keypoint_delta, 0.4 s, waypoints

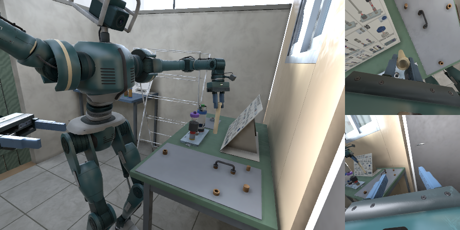R -278 193 378, 100 4 -2, -2 0 -100, 80. L 252 224 869, 11 96 -25, -90 -1 -43, 27. Base. Camera 458, 2 31 95, 100 -7 0

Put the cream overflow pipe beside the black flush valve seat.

R500500500 L454529600500500514456499477 B500500500
